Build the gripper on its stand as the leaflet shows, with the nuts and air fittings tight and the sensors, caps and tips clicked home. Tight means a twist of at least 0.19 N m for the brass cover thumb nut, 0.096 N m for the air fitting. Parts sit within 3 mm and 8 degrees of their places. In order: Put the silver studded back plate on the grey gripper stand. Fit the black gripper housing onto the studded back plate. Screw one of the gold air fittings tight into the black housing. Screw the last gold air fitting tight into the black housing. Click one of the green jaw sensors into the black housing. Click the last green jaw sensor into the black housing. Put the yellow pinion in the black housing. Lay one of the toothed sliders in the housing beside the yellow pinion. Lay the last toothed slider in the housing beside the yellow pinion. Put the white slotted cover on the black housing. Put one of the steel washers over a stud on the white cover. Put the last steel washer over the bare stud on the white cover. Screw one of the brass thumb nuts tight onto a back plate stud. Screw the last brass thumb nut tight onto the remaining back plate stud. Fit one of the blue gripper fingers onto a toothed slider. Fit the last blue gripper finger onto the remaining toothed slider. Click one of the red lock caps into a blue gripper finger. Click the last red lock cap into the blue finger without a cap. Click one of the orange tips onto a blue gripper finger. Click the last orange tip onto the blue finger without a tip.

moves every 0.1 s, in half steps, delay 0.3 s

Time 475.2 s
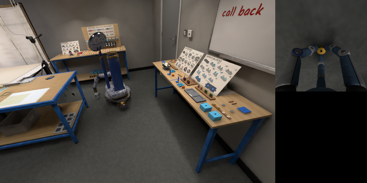C532 R253849770500600500429500430022t500481646i516509647m484509647e297718757

hold
hold
hold
hold
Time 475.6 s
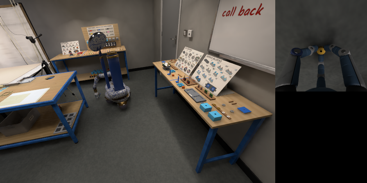C532 R253850770500600500429500430020t500482646i516508646m485509646e297718757

R500492500
R500484500
R500480500
R500476500
R502466499
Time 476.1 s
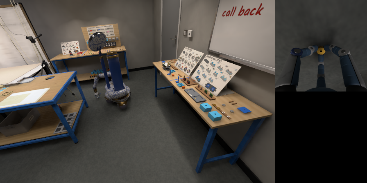C532 R253848770500600500429500430020t500482646i516508646m485508646e296718757

R500456500
R500460500
R500472500
R500486500
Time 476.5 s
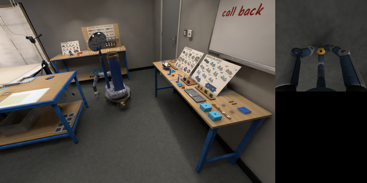C532 R253842769500600500429500430020t500482646i516508646m485508646e296711758

hold
hold
hold
hold
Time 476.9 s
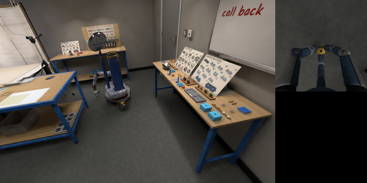C532 R253837770500600500429500430020t500482646i516508646m485508646e296705758

Rm506495497
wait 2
R500482500
R502462499
R502436499500498500500e501440494
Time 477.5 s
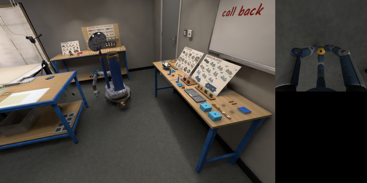C532 R253837770500600500429500430020t500482646i515508646m484508646e296705758

R503414498500492500500e507418493
R510396496500478500500e516404499
R516388495500460500500
R525380492499438498500
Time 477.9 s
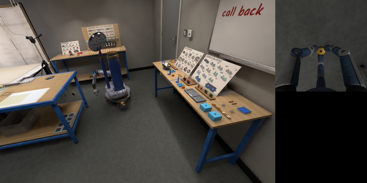C532 R254827769500600500430500429020t500482646i515508646m484508646e296697757

R533376489501422497500
R537374487502414499500
R537374487501410497500
R538374489501410497500
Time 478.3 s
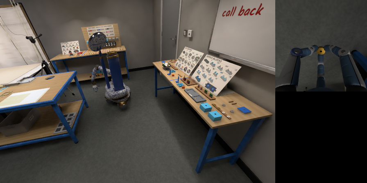C532 R258802768499600500460500408020t500482646i515508646m484508646e302674758

R538374489501410497500t500506498i494496497m507497497
R537374487501410497500e584424503
R537374487501410497500e585432497
R535378488499412498500e585440493
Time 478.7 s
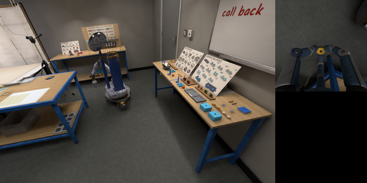C532 R266774765499600500525501403020t500482646i515508646m484508646e318651761

R533386489499418498500e578450490
R529402489501430497500
R524422493501444497500
R516446495498460497500
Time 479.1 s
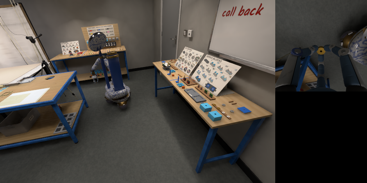C532 R273747762499600500579501439020t500482646i516508646m485509646e337636760

R510466496498476497500
R503482498499488498500
hold
hold
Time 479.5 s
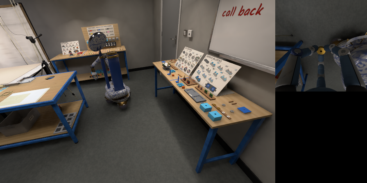C532 R278732760500600500596500472020t500482646i516508646m485509646e348629756

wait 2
R500494500
R500486500e501488497
R500480500t500506497m506495497e499478498
R500474500e498472501
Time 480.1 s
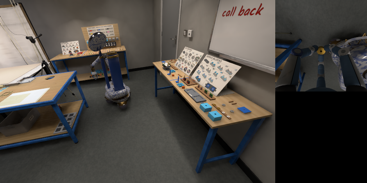C532 R278730760500600500597500476020t500482646i516508646m485509646e349628756

R500470500e499468503
R501462502e500462500
R501456502e502458499
R500452500e503456498
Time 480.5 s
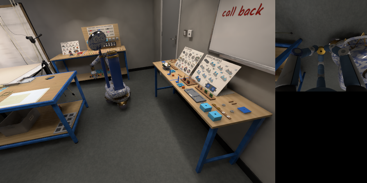C532 R278726760500600500597500476019t500482646i516508646m484508646e349624755

R500450500e503456498
R500452500e502458499
R500456500e502458499
R500458500e500458500
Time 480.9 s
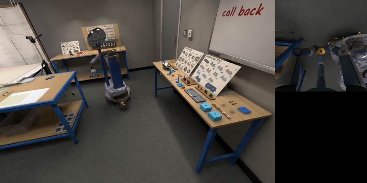C532 R278717760500600500597500476020t500482646i516508646m484508646e350615755

R500460500e500458500
R500460500e500460500
R500460500e500460500
R500458500e500460500
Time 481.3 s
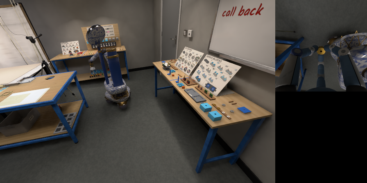C532 R278707760500600500597500476020t500482646i516508646m484508646e350606755

R500458500e502460499
R500460500e502460499
R500460500e500460500
R500460500e498460501
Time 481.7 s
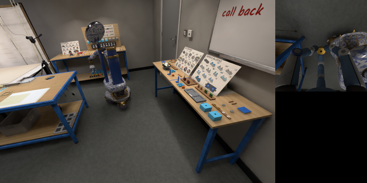C532 R278698760500600500597500476020t500482646i516508646m484508646e350597755

R500462500e498460501
R500458500e500458500
R500458500e500458500
R500460500e500458500
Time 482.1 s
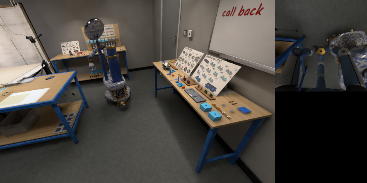C532 R278689760500600500597500476020t500482646i516508646m484508646e350588755

R500458500e502458499
R502456499e503458501
R500460500e501460502
R500462500e498460501
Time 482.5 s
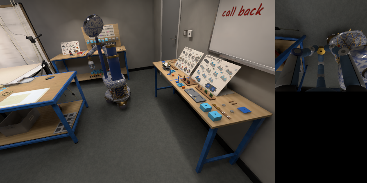C532 R278680760500600500597500476020t500482646i516508646m484508646e350579755

R500458500e500458500
R500454500e502458499
R500458500e502460499
R500462500e500460500
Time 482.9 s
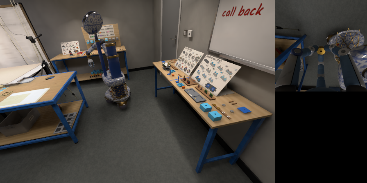C532 R278671760500600500597500476020t500482646i516508646m484508646e350570755

R500460500e500460500
R500458500e500460500
R500458500e502460499
R500462500e500460500
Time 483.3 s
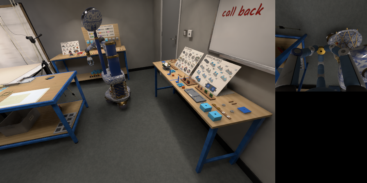C532 R278662760500600500597500476020t500482646i516508646m484508646e350561755

R500460500e500460500
R500460500e501460502
R500460500e501460502
R501460502e500460500
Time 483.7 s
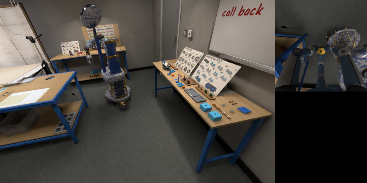C532 R278653760500600500597500476020t500482646i516508646m484508646e350552755

R501460502e500460500
R500460500e500460500
R500460500e500460500
R502460499e500460500
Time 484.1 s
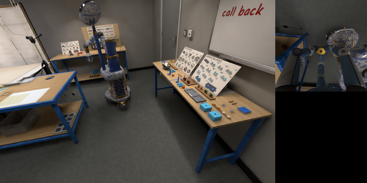C532 R278644760500600500597500476020t500482646i516508646m484508646e350543755

R502466499e498460501
R500472500e495464503
R500480500i493497497m506496497e497474502
R500486500e500486500
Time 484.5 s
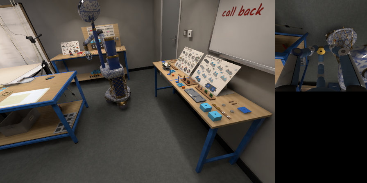C532 R278635760500600500597500476020t500482646i516508646m484508646e350534755

R500492500e500494500
hold
hold
hold
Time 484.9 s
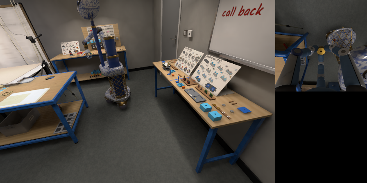C532 R278631760500600500597500476020t500483646i515509646m484508646e349529756

B500500499
B499499495
B498497490
B498495485
B497494480
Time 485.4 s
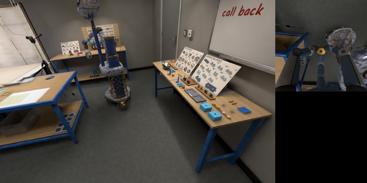C532 R278631760500600500597500475020t500483646i515509646m484508646e349528756

B496493475
B495492470
B494490465
R500498500 B494488460
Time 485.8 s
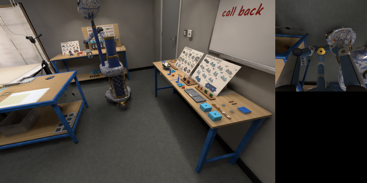C532 R282631764500600500596500471020t500483646i515509646m484508646e353528757

B493487456
B492487452
B491486448
B490484444
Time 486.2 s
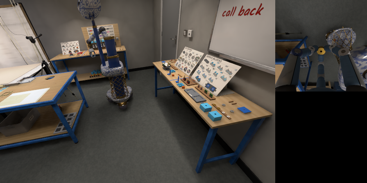C532 R292631774500600500592500461020t500483646i515509646m484508646e363528759

B490483440
B489482436
B489481433
B488480430
